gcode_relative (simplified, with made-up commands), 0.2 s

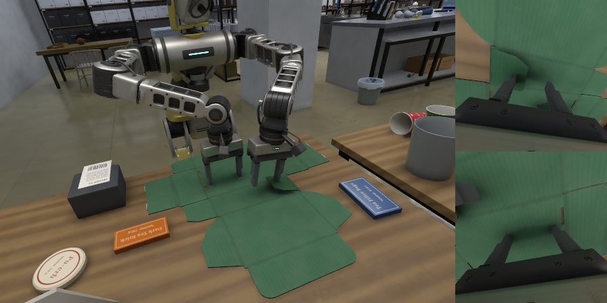R 483 -57 15, 0 0 -100, 0 -100 0, 81. L 572 33 35, 0 -14 -99, 0 -99 14, 60. Base. Camera 1047 -221 448, -82 26 -51, 35 94 -8

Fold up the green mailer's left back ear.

G4 P0
